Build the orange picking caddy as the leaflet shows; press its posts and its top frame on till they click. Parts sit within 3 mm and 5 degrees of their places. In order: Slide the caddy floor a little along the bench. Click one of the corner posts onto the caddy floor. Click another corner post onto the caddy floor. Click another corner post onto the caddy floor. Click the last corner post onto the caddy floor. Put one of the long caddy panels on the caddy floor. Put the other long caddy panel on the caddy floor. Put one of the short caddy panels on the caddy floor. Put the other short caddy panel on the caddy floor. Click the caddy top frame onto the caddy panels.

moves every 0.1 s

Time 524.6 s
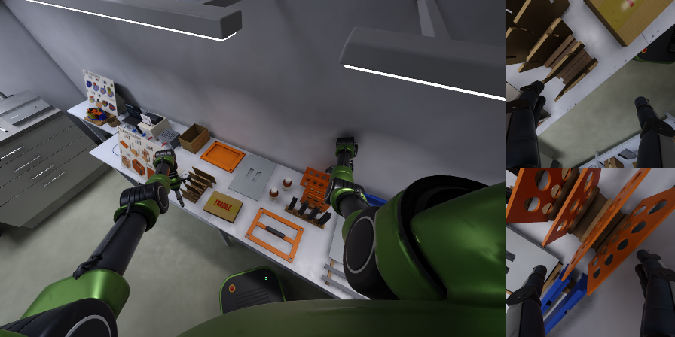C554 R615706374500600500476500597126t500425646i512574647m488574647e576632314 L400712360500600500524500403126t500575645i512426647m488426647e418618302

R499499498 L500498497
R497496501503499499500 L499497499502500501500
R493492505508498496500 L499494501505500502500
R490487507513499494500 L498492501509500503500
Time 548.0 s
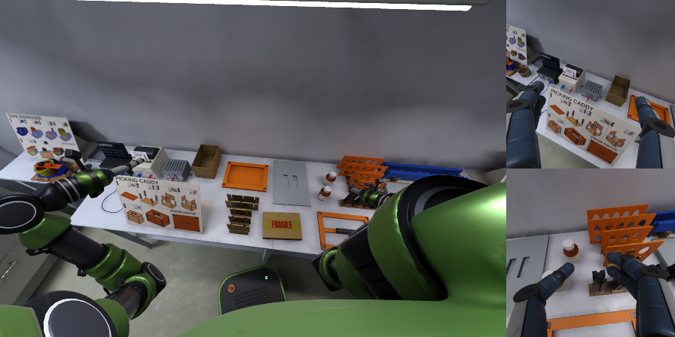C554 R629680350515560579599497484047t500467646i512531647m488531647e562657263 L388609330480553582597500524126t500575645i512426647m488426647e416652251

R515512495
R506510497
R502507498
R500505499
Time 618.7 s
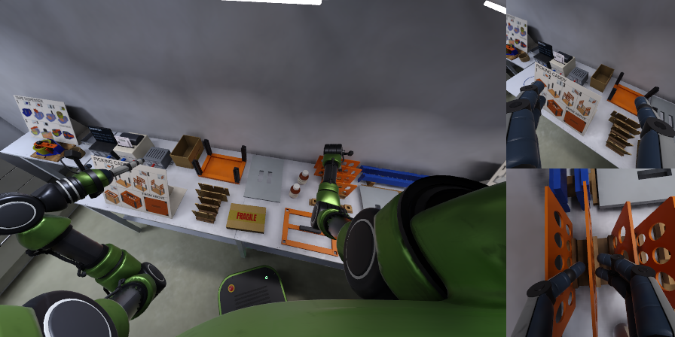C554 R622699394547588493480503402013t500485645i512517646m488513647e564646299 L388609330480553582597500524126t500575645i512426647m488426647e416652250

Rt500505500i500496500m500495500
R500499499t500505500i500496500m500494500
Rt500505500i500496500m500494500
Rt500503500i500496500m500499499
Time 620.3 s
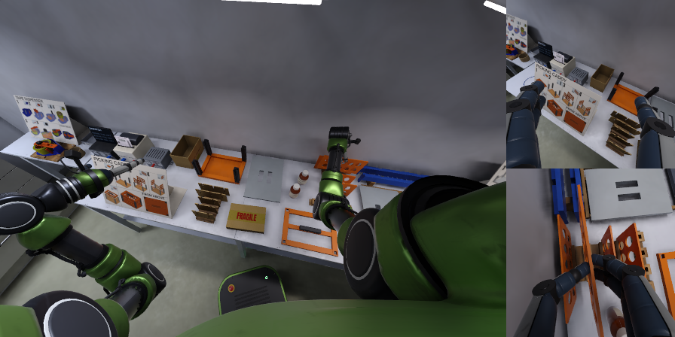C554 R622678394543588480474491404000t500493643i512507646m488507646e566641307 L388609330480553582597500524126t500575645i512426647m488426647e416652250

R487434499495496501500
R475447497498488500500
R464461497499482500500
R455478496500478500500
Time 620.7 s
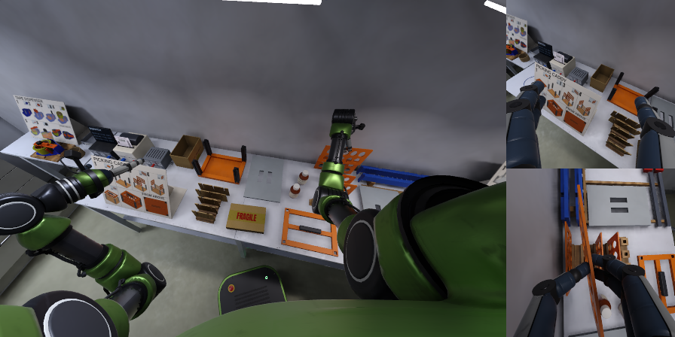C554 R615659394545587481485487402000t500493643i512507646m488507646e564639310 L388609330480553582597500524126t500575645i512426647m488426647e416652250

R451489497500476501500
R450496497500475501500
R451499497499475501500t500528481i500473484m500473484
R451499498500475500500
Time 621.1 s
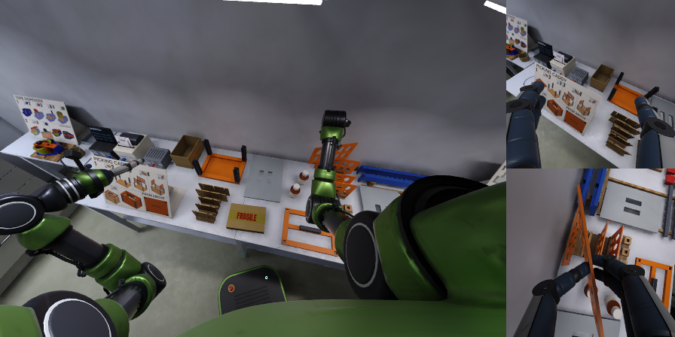C554 R598656394548588495514487402000t500493643i512507646m488507646e559644304 L388609330480553582597500524126t500575645i512426647m488426647e416652250

R452499497500475500500
R452499497500475501500
R452499497500475501500
R451499497500475501500
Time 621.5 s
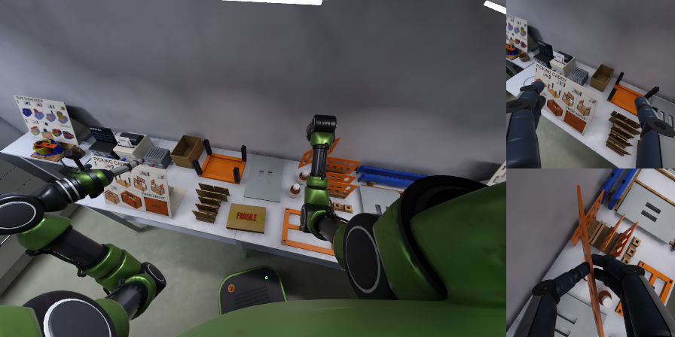C554 R583656394548588508540487409000t500493643i512507646m488507646e554648298 L388609330480553582597500524126t500575645i512426647m488426647e416652250

R451499497500475501500
R451499497500475501500
R452499498500475501500
R453499497500475500500
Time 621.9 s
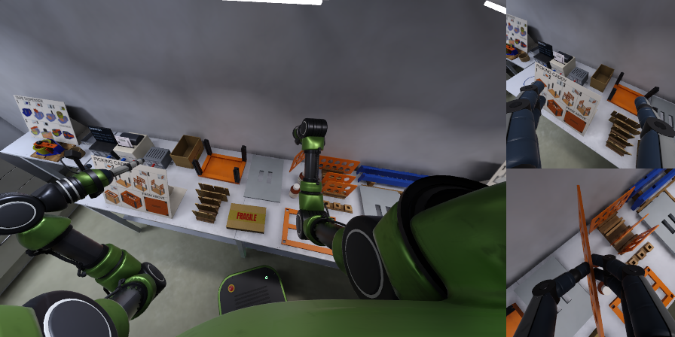C554 R564656394542588524568487428000t500493643i512507646m488507646e550650294 L388609330480553582597500524126t500575645i512426647m488426647e416652250

R453498498500474500500
R452498497500474501500
R452499497500475501500t500528483
R452499497500475501500
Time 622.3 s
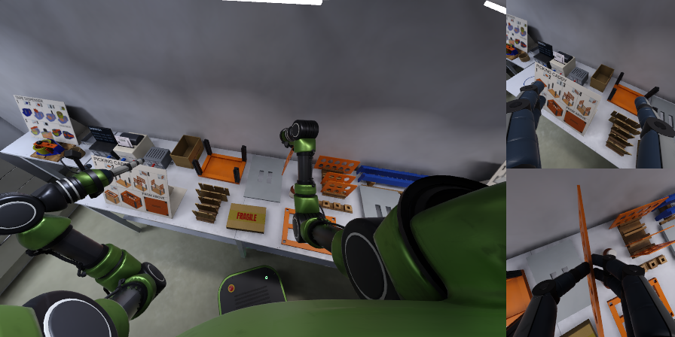C554 R546656394532588535587487452000t500493643i512507646m488507646e547651293 L388609330480553582597500524126t500575645i512426647m488426647e416652250

R453499498500475501500
R453499498500474501500
R453499498500475501500
R453499498500475501500
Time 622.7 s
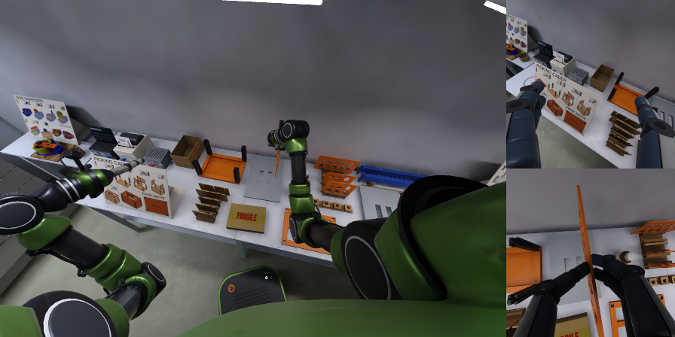C554 R529656394520588543597487481000t500493643i512507646m488507646e544650293 L388609330480553582597500524126t500575645i512426647m488426647e416652250

R453498498500475501500
R453498498500474501500
R453498498500474501500
R453499498500475501500
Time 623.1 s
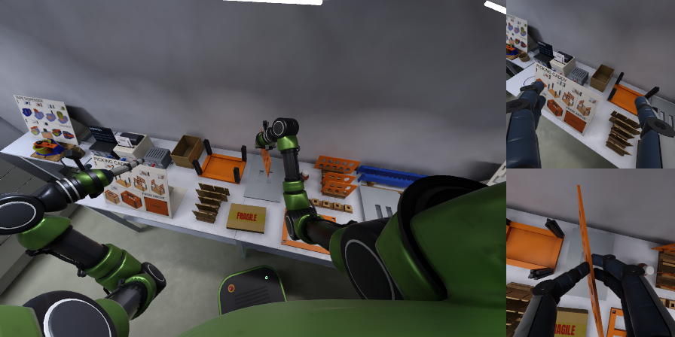C554 R512655393505588547599488511000t500493643i512507646m488507646e541649296 L388609330480553582597500524126t500575645i512426647m488426647e416652250

R453499499500475500500
R453499499500475500500t500527483m500472483
R453498499500474501500
R453498498500474501500
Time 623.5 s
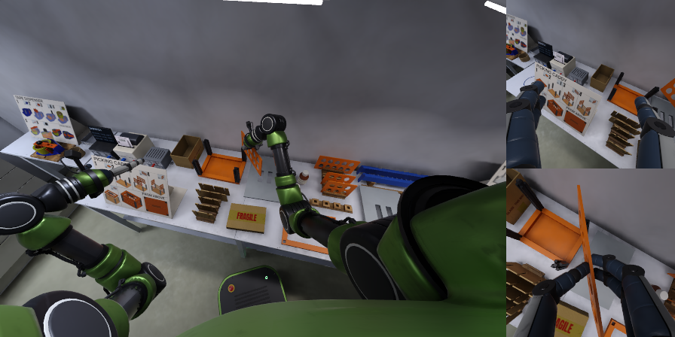C554 R495655393491588547591488541000t500492643i512507646m488507646e536645301 L388609330480553582597500524126t500575645i512426647m488426647e416652250

R453498499500474501500
R453499499500475501500
R453498499500475501500
R453498499500475501500
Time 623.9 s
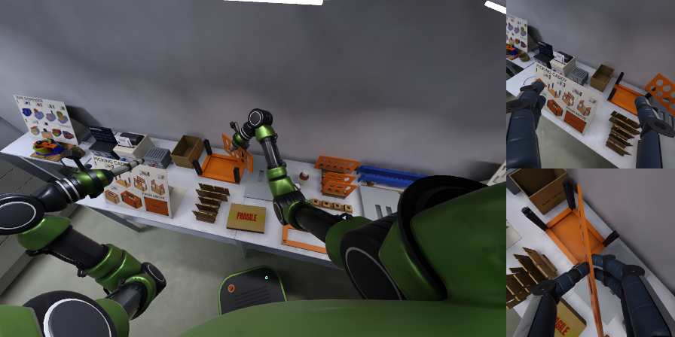C554 R478655393477588542574488566000t500492643i512507646m488507646e530640308 L388609330480553582597500524126t500575645i512426647m488426647e416652250

R453498499500475501500
R454498499500475500500
R455498499500475500500
R458498499500477501500
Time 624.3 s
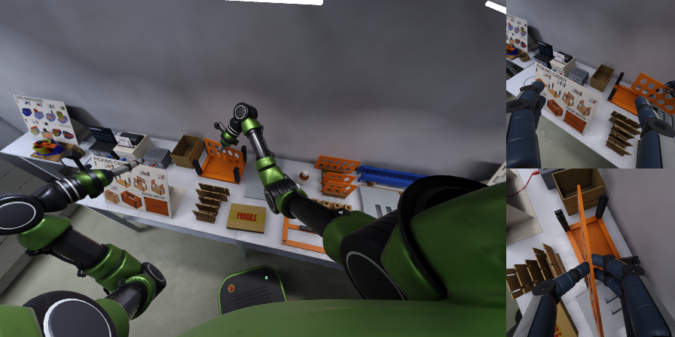C554 R461655393465588532551489586000t500492643i512507646m488507646e523632315 L388609330480553582597500524126t500575645i512426647m488426647e417652250

R463498499500480501500
R470498498500484501500
R478499499500488500500
R488502499500492500500
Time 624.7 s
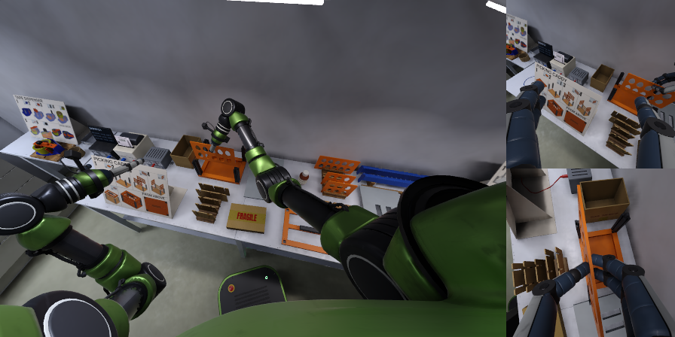C554 R449655393458588524531489594000t500492643i512507646m488507646e516623321 L388609330480553582597500524126t500575645i512426647m488426647e417652250

R496504499t500527484i500473483m500472482
R501505499
R502504499
hold
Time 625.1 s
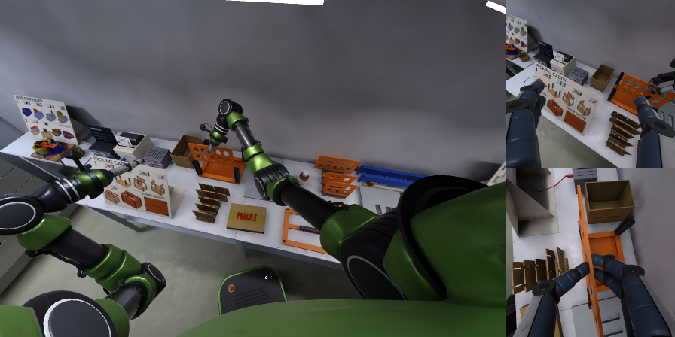C554 R448657393458588522528489595000t500492643i512507646m488506645e515622321 L388609330480553582597500524126t500575645i512426647m488426647e417652250

hold
hold
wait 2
R503499499
hold
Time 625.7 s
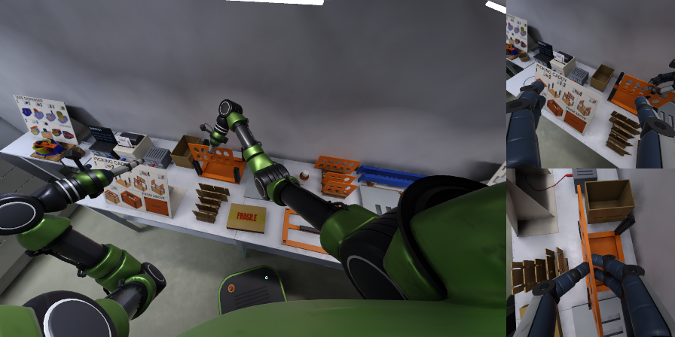C554 R448657393458588522528489595000t500492643i512507646m488506645e515622321 L388609330480553582597500524126t500575645i512426647m488426647e417652250

R503499499
hold
hold
R502499499501501501500
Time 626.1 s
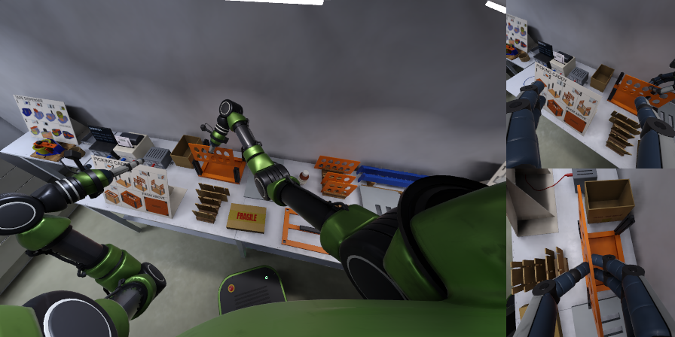C554 R448657393458588523528489595000t500492643i512507646m488506645e515622321 L388609330480553582597500524126t500575645i512426647m488426647e417652250

R501499498502501501500
R501501498503501501500
R501502498503501501500
R501504499503501501500
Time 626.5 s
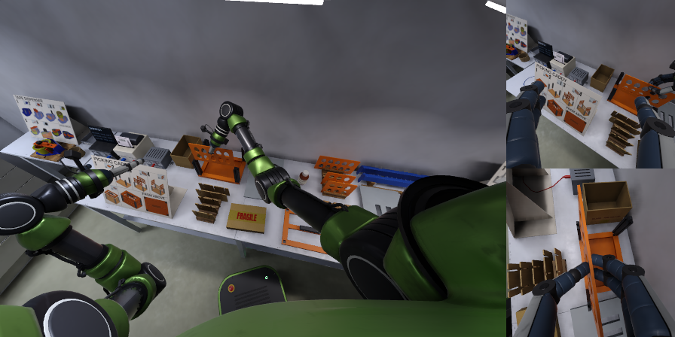C554 R448658393457587526530486595000t500492643i512507646m488506645e516624320 L388609330480553582597500524126t500575645i512426647m488426647e417652250

R501505499
R501506499
R501506499501500501500
R501506499
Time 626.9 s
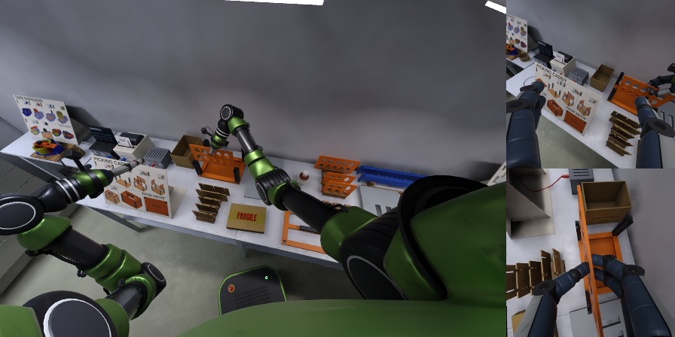C554 R448660393457586527530485594000t500492643i512507646m488506645e516625319 L388609330480553582597500524126t500575645i512426647m488426647e417652250

R502506499
R502506498
R502506498t500526484i500472482m500471481
R501506499
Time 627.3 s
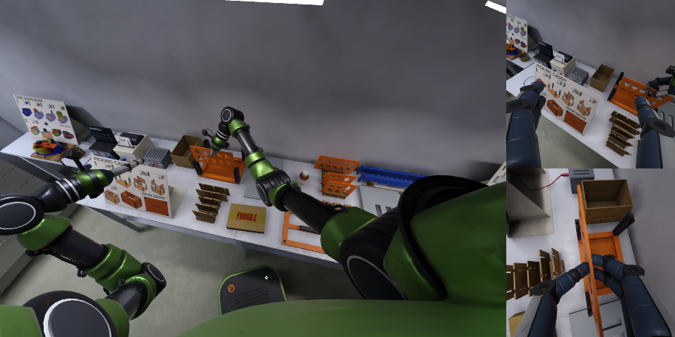C554 R448663393456586528530485594000t500492643i512507646m488506645e517626318 L388609330480553582597500524126t500575645i512426647m488426647e417652250

R501506499
R501506499
R502506499
R502505499
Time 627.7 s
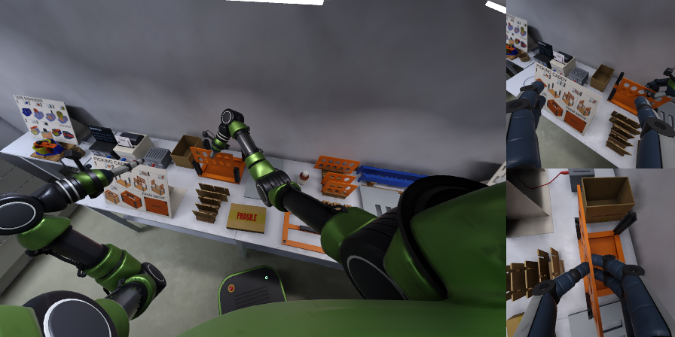C554 R448665393456586527530485594000t500492643i512506646m488506645e517626318 L388609330480553582597500524126t500575645i512426647m488426647e417652250

hold
hold
hold
R501510499
R501522499
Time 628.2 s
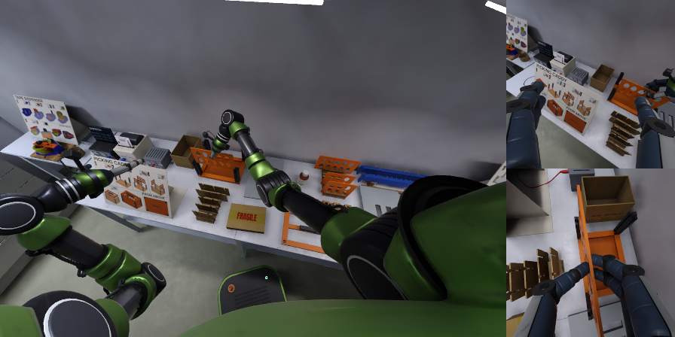C554 R448667393456586528530485594000t500492643i512506646m488506645e517626318 L388609330480553582597500524126t500575645i512426647m488426647e417652250

R502537498
R502544499t500526485
R502548499
R501546499
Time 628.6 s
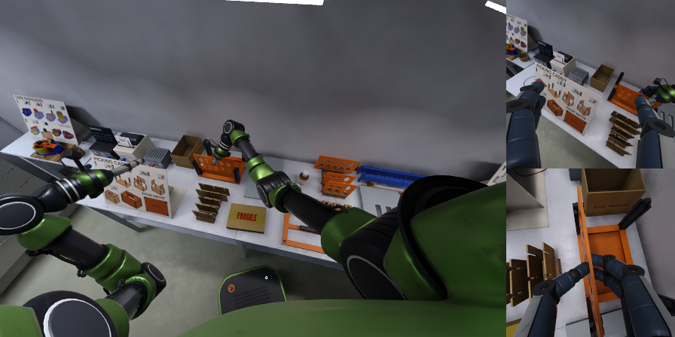C554 R448681393456586527530485594000t500492643i512506645m488506645e517627317 L388609330480553582597500524126t500575645i512426647m488426647e417652250

R502539498
R502530498
R502521498
R502514499
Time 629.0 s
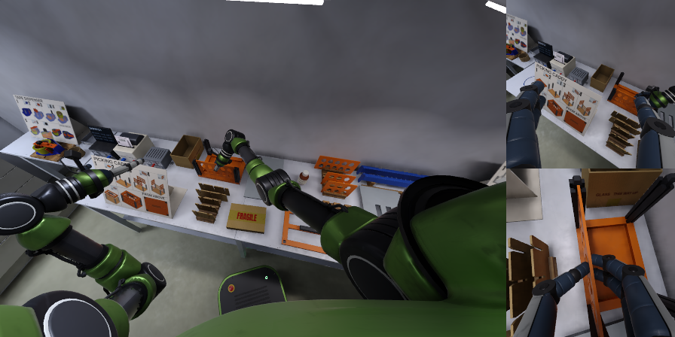C554 R448694393456586527530485594000t500492643i512506646m488506645e516625319 L388609330480553582597500524126t500575645i512426647m488426647e417652250

R501508499
R501505499
hold
hold
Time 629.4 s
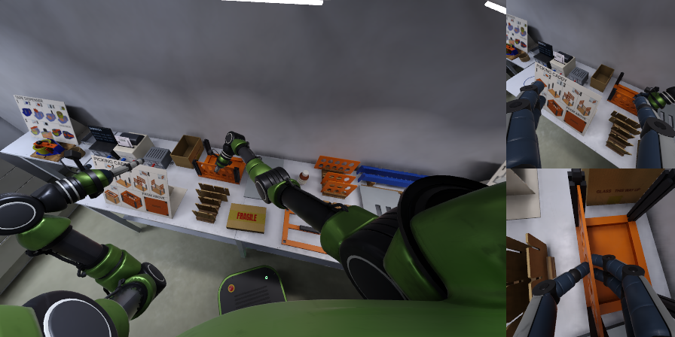C554 R448696394456585528530485594000t500492643i512506645m488506645e516624320 L388609330480553582597500524126t500575645i512426647m488426647e416652250

hold
hold
R502500498t500513494i500485492m500484492
R502499498t500501500i500499500m500499500
Rt500499500i500501500m500501500
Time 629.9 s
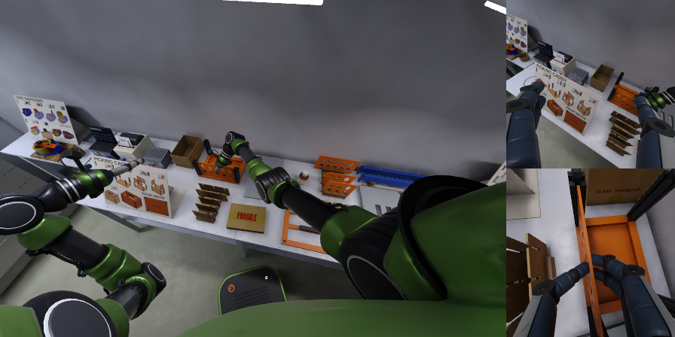C554 R448696394456586528530485594000t500491644i512507646m488507646e516624320 L388609330480553582597500524126t500575645i512426647m488426647e417652250

R502498499t500498500i500503500m500503500
R501490498t500497499i500503499m500503499
R501479499t500491500i500509500m500509500
R502465499t500485501i500513500m500513500
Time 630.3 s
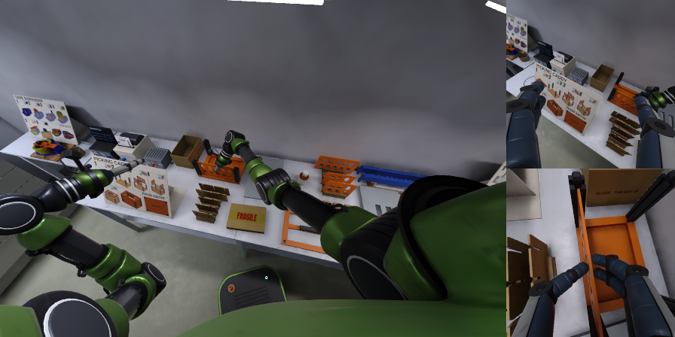C554 R448693393456586528530485594007t500487644i512511646m488511646e516625319 L388609330480553582597500524126t500575645i512426647m488426647e417652250

R505457499500502500500t500489502i500511501m500512501
R517458499499507501500i500507501
R531465500498514503500
R543478501497519504500i500502500
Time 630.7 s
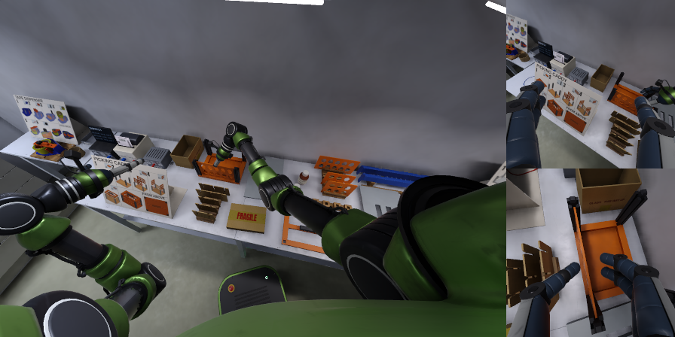C554 R452679394458585530537486592029t500476645i512522647m488522646e521631315 L388609330480553582597500524126t500575645i512426647m488426647e417652250

R549489501497522505500
R551497502497523505500
R551500502497523505500
R550500502498523505500
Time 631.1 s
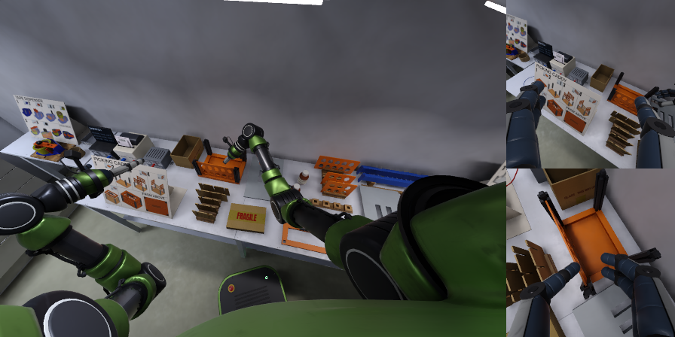C554 R469677395462584538561492579030t500476646i512523646m488523646e530641307 L388609330480553582597500524126t500575645i512426647m488426647e416652250

R550500502498523505500
R550500501498524504500
R550500502497524504500
R550499502497523504500
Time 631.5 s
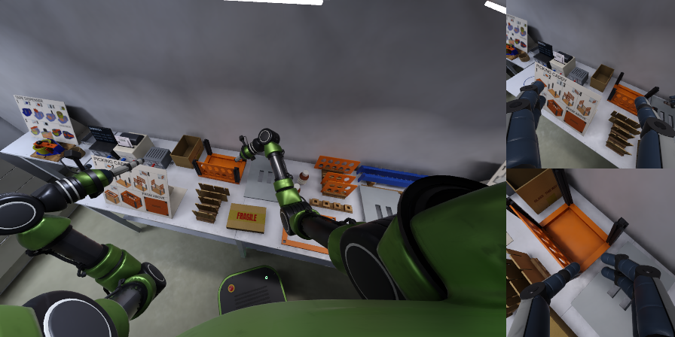C554 R486677396470584545581498559030t500476646i512523646m488523646e538647298 L388609330480553582597500524126t500575645i512426647m488426647e416652250

R550499502497523505500
R550500502498523505500
R549500502498524505500
R549499503498524504500
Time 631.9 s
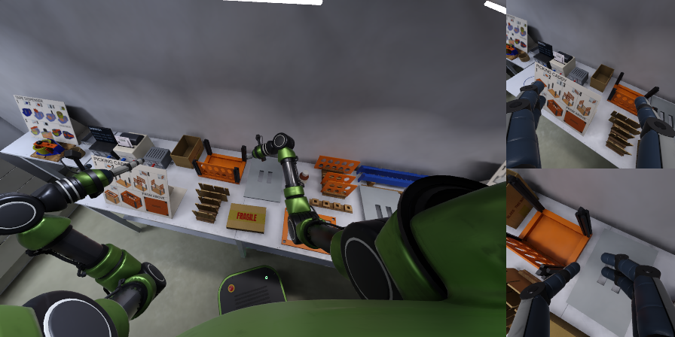C554 R504677397478584550594505534030t500476646i512523646m488523646e544651291 L388609330480553582597500524126t500575645i512426647m488426647e416652250

R549499502497523504500
R550499502498523504500
R550500503498523504500
R550500503498524504500
